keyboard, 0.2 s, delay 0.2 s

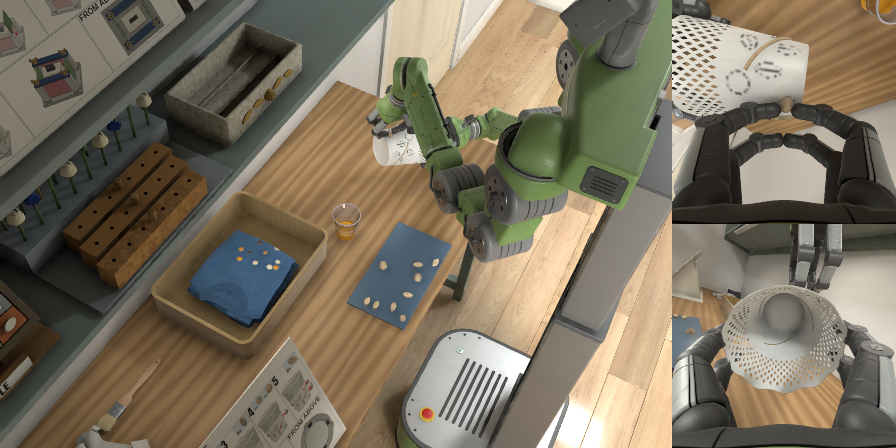R 273 1445 1433, -89 -14 -43, -35 -39 85, 112, tips 18 -65 147, 18 64 147, -18 64 147, -18 -62 147. L 176 1377 1409, -13 95 28, -90 1 -44, 9, tips 19 14 131, 18 -11 131, -18 -7 129, -18 7 129. Base. Camera 1606, 2 78 62, 100 -3 0

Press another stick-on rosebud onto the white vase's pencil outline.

R> x15 L> a3 r9 w2 z13 thumb 0 5 0 index 0 -7 0 middle 0 -9 1 ring 0 9 1
